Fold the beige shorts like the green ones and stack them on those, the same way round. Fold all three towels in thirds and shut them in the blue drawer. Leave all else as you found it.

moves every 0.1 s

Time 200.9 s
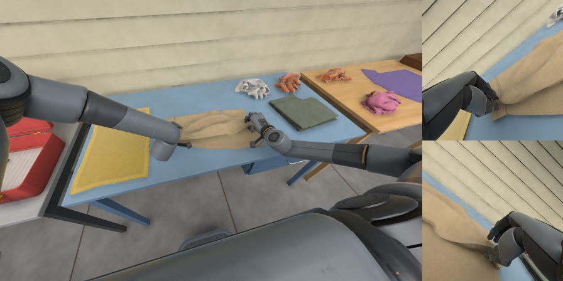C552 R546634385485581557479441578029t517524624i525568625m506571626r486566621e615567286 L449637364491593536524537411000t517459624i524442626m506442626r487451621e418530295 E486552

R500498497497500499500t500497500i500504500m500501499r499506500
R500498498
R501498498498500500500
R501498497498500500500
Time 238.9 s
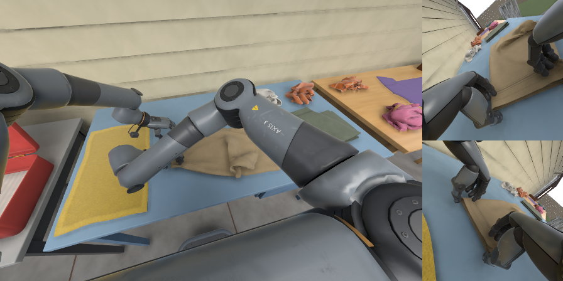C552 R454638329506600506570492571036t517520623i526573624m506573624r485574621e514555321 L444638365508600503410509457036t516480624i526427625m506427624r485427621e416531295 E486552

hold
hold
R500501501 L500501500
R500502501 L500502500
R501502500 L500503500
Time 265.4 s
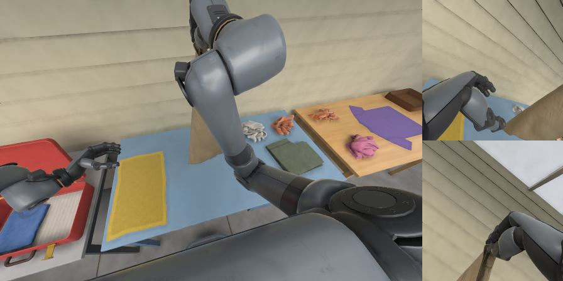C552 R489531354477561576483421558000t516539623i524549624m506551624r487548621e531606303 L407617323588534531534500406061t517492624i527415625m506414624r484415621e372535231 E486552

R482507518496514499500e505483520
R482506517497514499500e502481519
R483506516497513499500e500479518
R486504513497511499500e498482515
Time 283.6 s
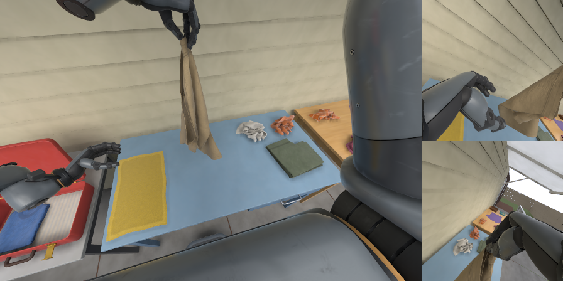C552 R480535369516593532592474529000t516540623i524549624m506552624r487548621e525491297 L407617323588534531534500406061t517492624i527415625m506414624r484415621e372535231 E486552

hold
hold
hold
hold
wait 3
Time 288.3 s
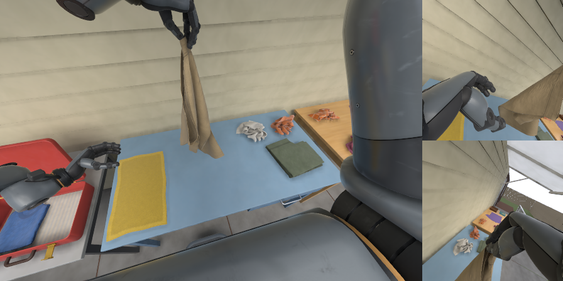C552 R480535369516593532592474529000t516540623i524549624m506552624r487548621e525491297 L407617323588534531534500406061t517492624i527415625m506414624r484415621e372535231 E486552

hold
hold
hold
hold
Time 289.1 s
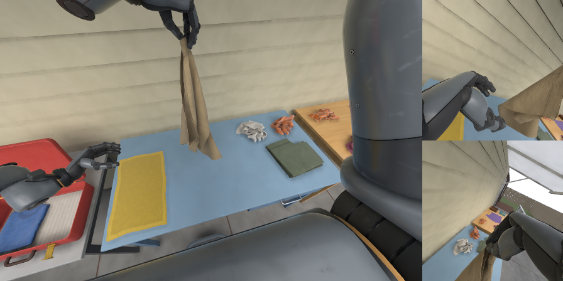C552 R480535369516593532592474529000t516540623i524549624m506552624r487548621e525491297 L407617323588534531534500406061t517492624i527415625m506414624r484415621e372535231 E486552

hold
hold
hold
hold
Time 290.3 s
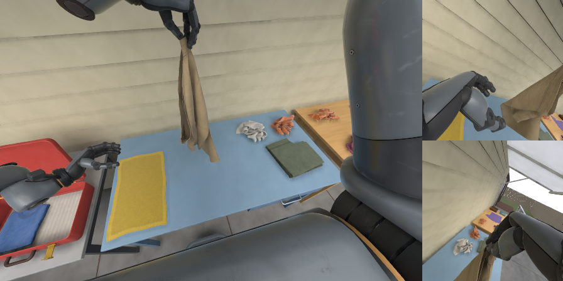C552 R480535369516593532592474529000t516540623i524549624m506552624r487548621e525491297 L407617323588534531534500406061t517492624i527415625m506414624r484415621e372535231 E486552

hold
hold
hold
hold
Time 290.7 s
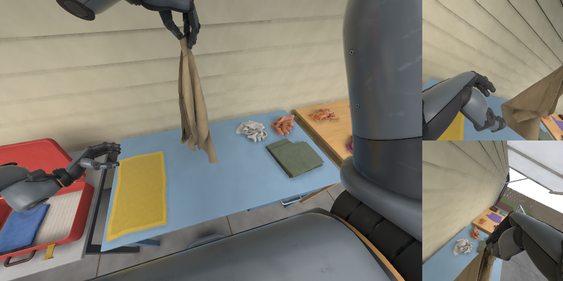C552 R480535369516593532592474529000t516540623i524549624m506552624r487548621e525491297 L407617323588534531534500406061t517492624i527415625m506414624r484415621e372535231 E486552

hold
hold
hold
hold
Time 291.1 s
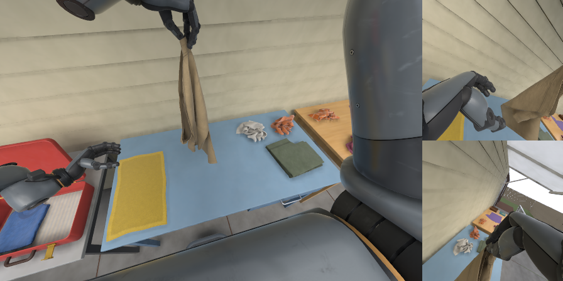C552 R480535369516593532592474529000t516540623i524549624m506552624r487548621e525491297 L407617323588534531534500406061t517492624i527415625m506414624r484415621e372535231 E486552

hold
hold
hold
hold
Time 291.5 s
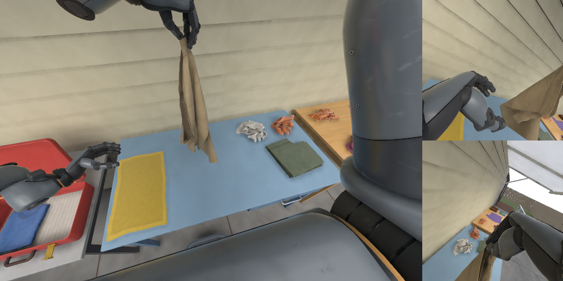C552 R480535369516593532592474529000t516540623i524549624m506552624r487548621e525491297 L407617323588534531534500406061t517492624i527415625m506414624r484415621e372535231 E486552

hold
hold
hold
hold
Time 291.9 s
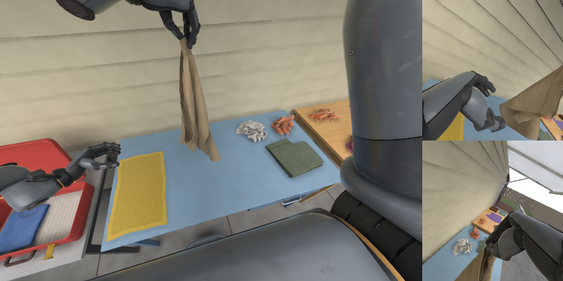C552 R480535369516593532592474529000t516540623i524549624m506552624r487548621e525491297 L407617323588534531534500406061t517492624i527415625m506414624r484415621e372535231 E486552

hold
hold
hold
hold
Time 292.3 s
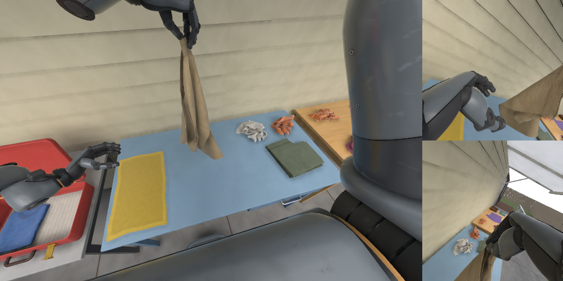C552 R480535369516593532592474529000t516540623i524549624m506552624r487548621e525491297 L407617323588534531534500406061t517492624i527415625m506414624r484415621e372535231 E486552

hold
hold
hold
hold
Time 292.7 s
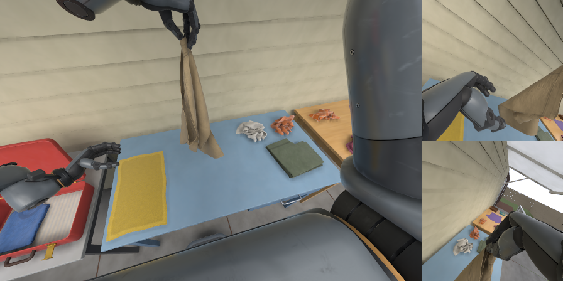C552 R480535369516593532592474529000t516540623i524549624m506552624r487548621e525491297 L407617323588534531534500406061t517492624i527415625m506414624r484415621e372535231 E486552

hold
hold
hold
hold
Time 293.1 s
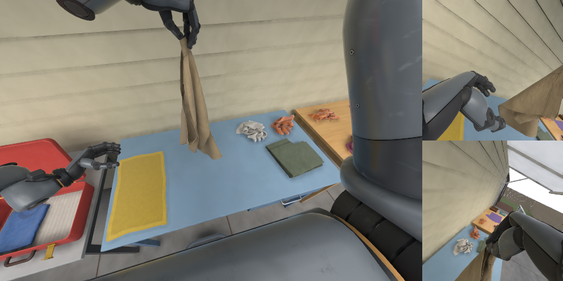C552 R480535369516593532592474529000t516540623i524549624m506552624r487548621e525491297 L407617323588534531534500406061t517492624i527415625m506414624r484415621e372535231 E486552

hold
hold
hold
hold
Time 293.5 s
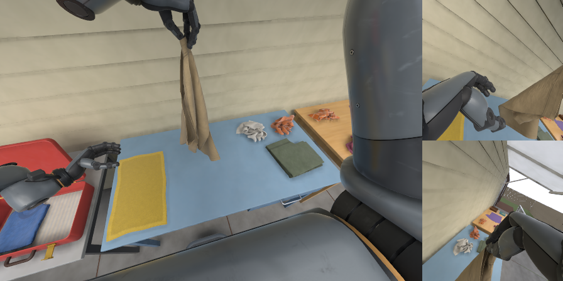C552 R480535369516593532592474529000t516540623i524549624m506552624r487548621e525491297 L407617323588534531534500406061t517492624i527415625m506414624r484415621e372535231 E486552

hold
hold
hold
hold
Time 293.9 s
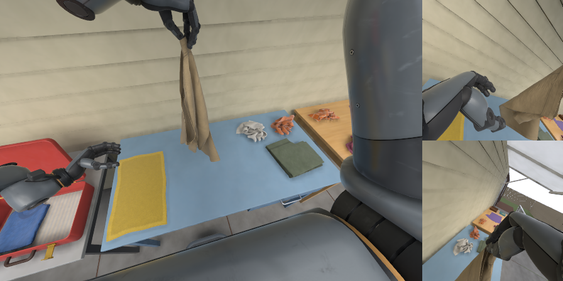C552 R480535369516593532592474529000t516540623i524549624m506552624r487548621e525491297 L407617323588534531534500406061t517492624i527415625m506414624r484415621e372535231 E486552

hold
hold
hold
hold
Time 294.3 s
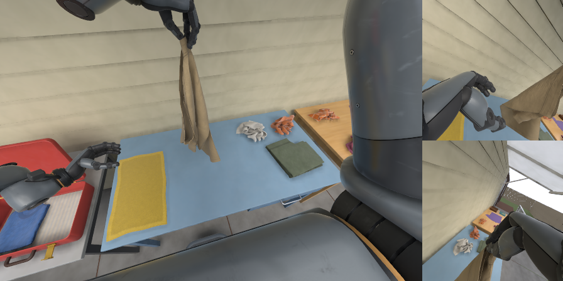C552 R480535369516593532592474529000t516540623i524549624m506552624r487548621e525491297 L407617323588534531534500406061t517492624i527415625m506414624r484415621e372535231 E486552

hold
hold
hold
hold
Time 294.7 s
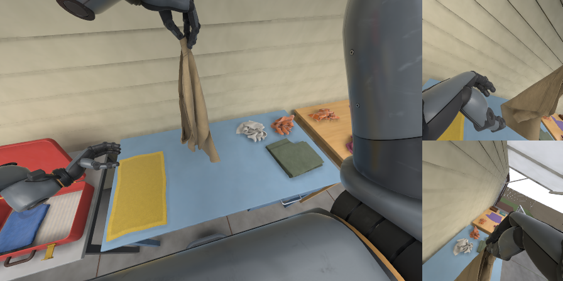C552 R480535369516593532592474529000t516540623i524549624m506552624r487548621e525491297 L407617323588534531534500406061t517492624i527415625m506414624r484415621e372535231 E486552

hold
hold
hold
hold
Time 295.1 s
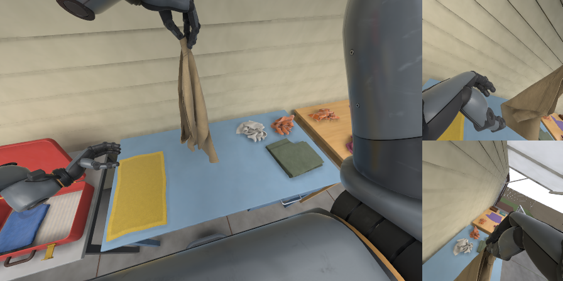C552 R480535369516593532592474529000t516540623i524549624m506552624r487548621e525491297 L407617323588534531534500406061t517492624i527415625m506414624r484415621e372535231 E486552

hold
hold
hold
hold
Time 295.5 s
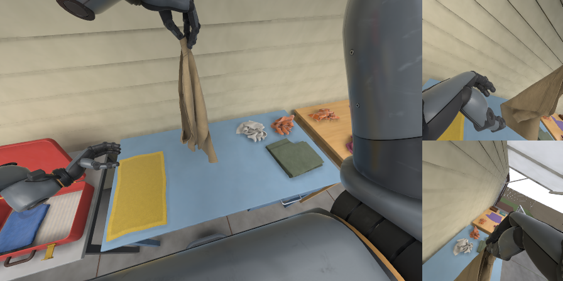C552 R480535369516593532592474529000t516540623i524549624m506552624r487548621e525491297 L407617323588534531534500406061t517492624i527415625m506414624r484415621e372535231 E486552

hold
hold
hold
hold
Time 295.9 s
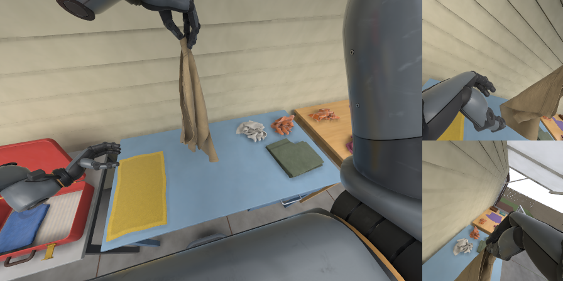C552 R480535369516593532592474529000t516540623i524549624m506552624r487548621e525491297 L407617323588534531534500406061t517492624i527415625m506414624r484415621e372535231 E486552

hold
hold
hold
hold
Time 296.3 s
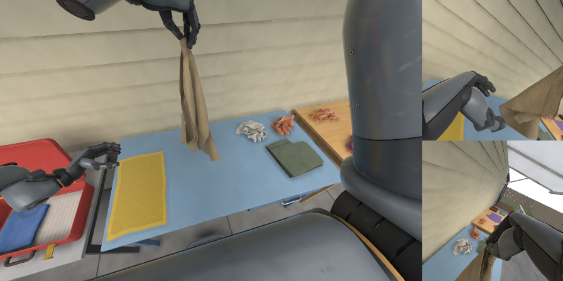C552 R480535369516593532592474529000t516540623i524549624m506552624r487548621e525491297 L407617323588534531534500406061t517492624i527415625m506414624r484415621e372535231 E486552

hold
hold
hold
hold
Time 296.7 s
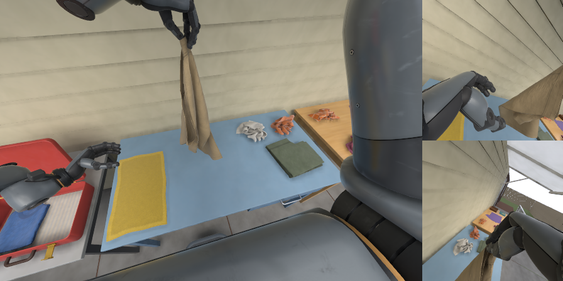C552 R480535369516593532592474529000t516540623i524549624m506552624r487548621e525491297 L407617323588534531534500406061t517492624i527415625m506414624r484415621e372535231 E486552

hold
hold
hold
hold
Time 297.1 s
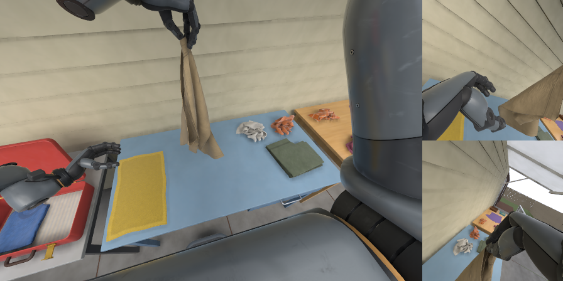C552 R480535369516593532592474529000t516540623i524549624m506552624r487548621e525491297 L407617323588534531534500406061t517492624i527415625m506414624r484415621e372535231 E486552

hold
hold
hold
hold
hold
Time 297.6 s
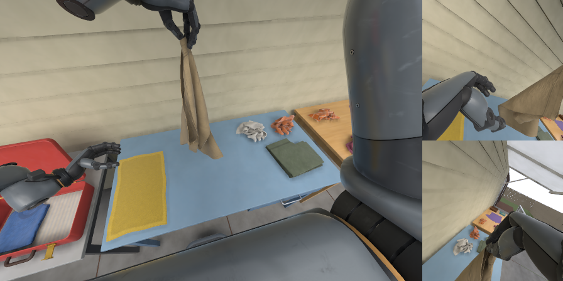C552 R480535369516593532592474529000t516540623i524549624m506552624r487548621e525491297 L407617323588534531534500406061t517492624i527415625m506414624r484415621e372535231 E486552

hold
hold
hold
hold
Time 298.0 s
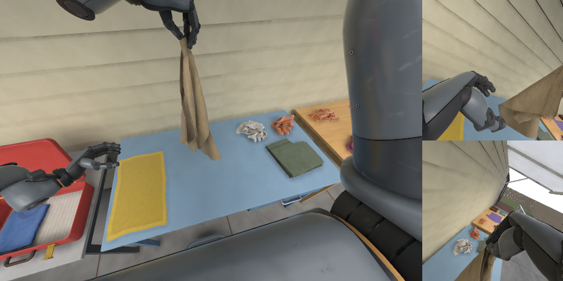C552 R480535369516593532592474529000t516540623i524549624m506552624r487548621e525491297 L407617323588534531534500406061t517492624i527415625m506414624r484415621e372535231 E486552

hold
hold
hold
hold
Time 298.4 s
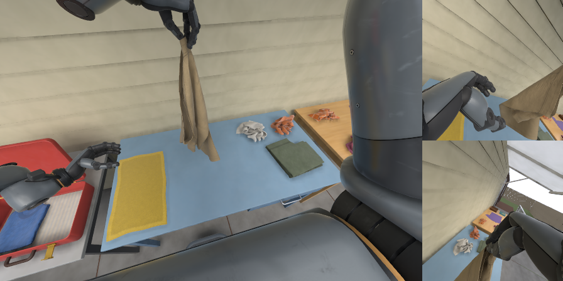C552 R480535369516593532592474529000t516540623i524549624m506552624r487548621e525491297 L407617323588534531534500406061t517492624i527415625m506414624r484415621e372535231 E486552

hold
L502499499500499500500t500501499i500499500m500499500r500498500
L510499499500496499500t500504499i500495500m500495500r500495500
L519499498500493497500t500504500
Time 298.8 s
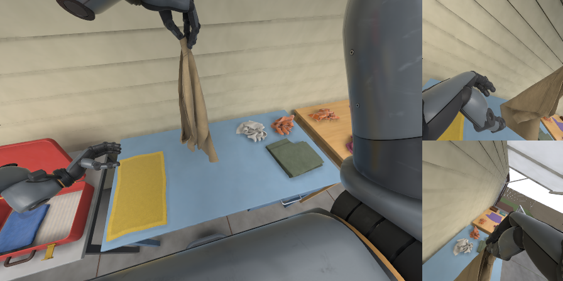C552 R480535369516593532592474529000t516540623i524549624m506552624r487548621e525491296 L408616323588534534536500407063t517493623i527413625m506413624r484413621e373535230 E486552

L531498496500490496500m500497500
L539497495500487495500i500499500
L542496495500485494500
L541497496500485493500
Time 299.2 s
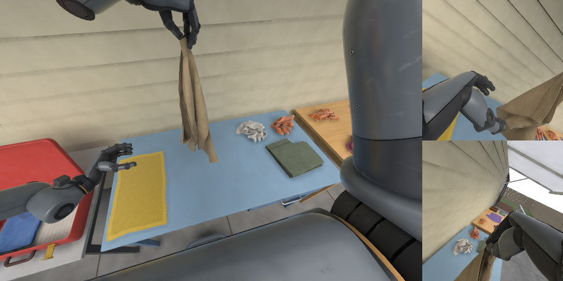C552 R480535369516593532592474529000t516540623i524549624m506552624r487548621e525491297 L423615323582528550552496415070t517496624i528410625m506410624r484410621e372538227 E486552

L539497497500485493500
L536497499500485493500
L535497499500484494500e499524527
L533498499500484494500e501526534
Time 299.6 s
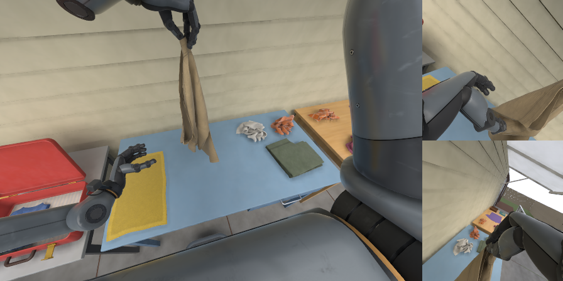C552 R480535369516593532592474529000t516540623i524549624m506552624r487548621e525491297 L439614323571520567570490429070t517496624i528410625m506410624r484410621e371547235 E486552

L532498499500484495500
L532496500500484497500
L531496500500483499500
L530496500500483500500
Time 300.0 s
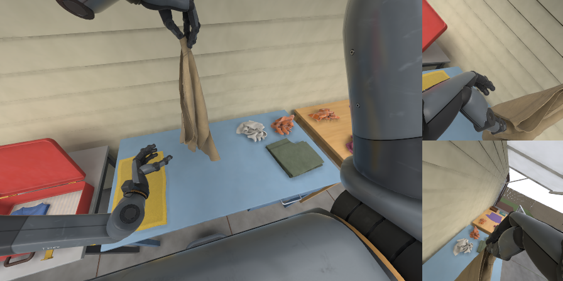C552 R480535369516593532592474529000t516540623i524549624m506552624r487548621e525490296 L452612323554518582584486448070t517496624i528410625m506410624r484410621e375562252 E486552

L529495500501483500500
L528495501501483500500
L527495502501483500500
L526494502501484500500e542543523
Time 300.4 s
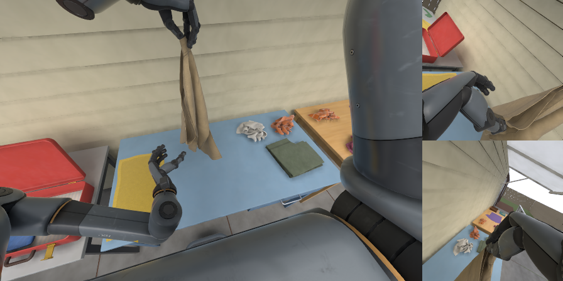C552 R480535369516593532592474529000t516540623i524549624m506552624r487548621e525490296 L463610324532518593595487470070t517496624i528410625m506410624r484410621e389582267 E486552

L522495501501488499500e535549499
L513496500501491499500e526551477
L504498499501494500500e515534478
R498498498500501500500 L499499499e505512491
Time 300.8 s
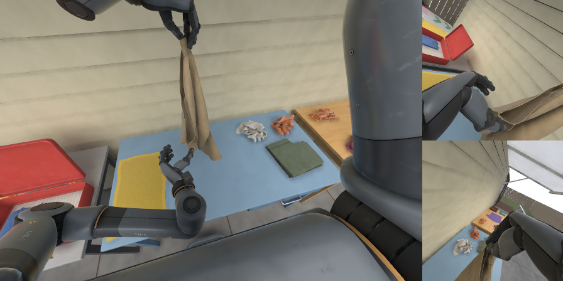C552 R480535369516593532592474529000t516540623i524549624m506552624r487548621e524491296 L469609324517518597598487485070t517496624i528410625m506410624r484410621e400601263 E486552

hold
hold
hold
hold
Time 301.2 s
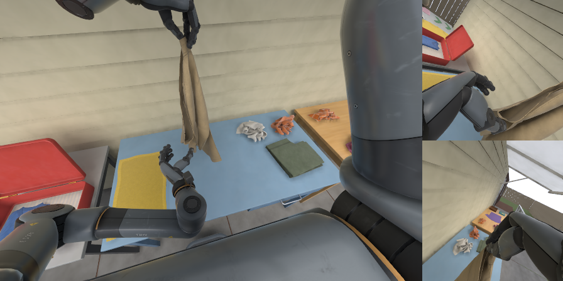C552 R480535369517593532592474528000t516540623i524549624m506552624r487548621e524491296 L469609324517517597598487485070t517496624i528410625m506410624r484410621e401601263 E486552

L501499499500500500500
hold
hold
R500499499
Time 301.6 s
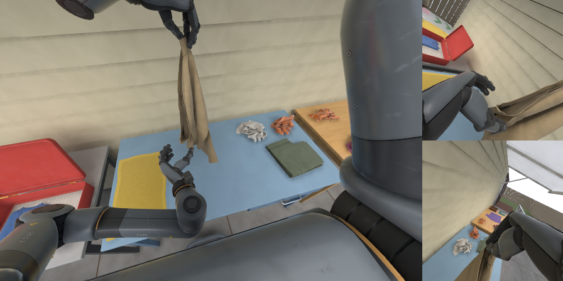C552 R480535369517593532592474528000t516540623i524549624m506552624r487548621e524491297 L469609325517517597598487485070t517496624i528410625m506410624r484410621e401601263 E486552

hold
hold
hold
hold
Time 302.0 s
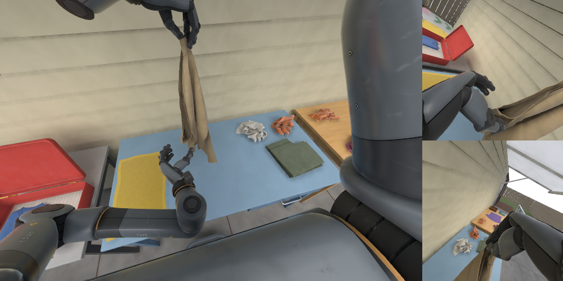C552 R480535369517593532592474528000t516540623i524549624m506552624r487548621e524491296 L469609324517517597598487485070t517496624i528410625m506410624r484410621e401601263 E486552

hold
hold
hold
hold
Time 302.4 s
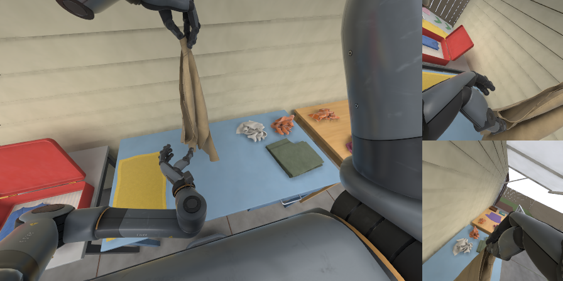C552 R480535369517593532592474528000t516540623i524549624m506552624r487548621e524491297 L469609325517517597598487485070t517496624i528410625m506410624r484410621e401601263 E486552

hold
hold
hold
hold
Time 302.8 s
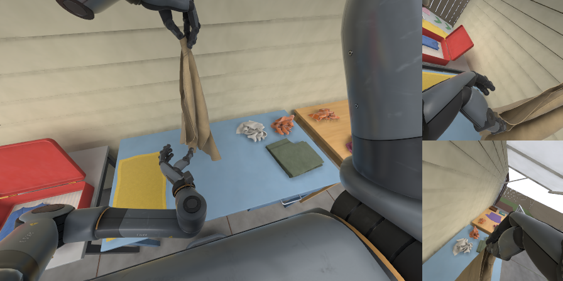C552 R480535369517593532592474528000t516540623i524549624m506552624r487548621e524491297 L469609325517517597598487485070t517496624i528410625m506410624r484410621e401601263 E486552

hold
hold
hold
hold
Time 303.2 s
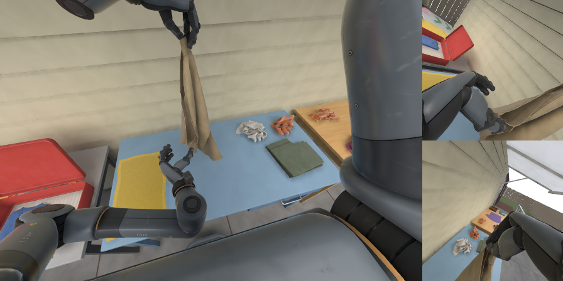C552 R480535369517593532592474528000t516540623i524549624m506552624r487548621e524491297 L469609325517517597598487485070t517496624i528410625m506410624r484410621e401601263 E486552

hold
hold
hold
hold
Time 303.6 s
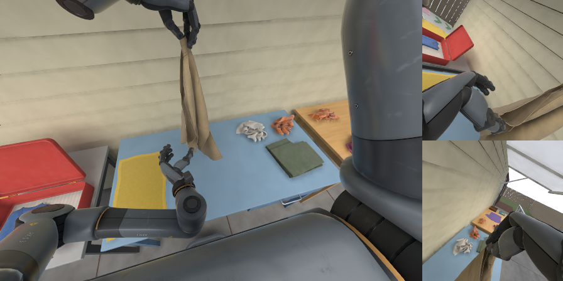C552 R480535369517593532592474528000t516540623i524549624m506552624r487548621e524491297 L469609325517517597598487485070t517496624i528410625m506410624r484410621e401601263 E486552

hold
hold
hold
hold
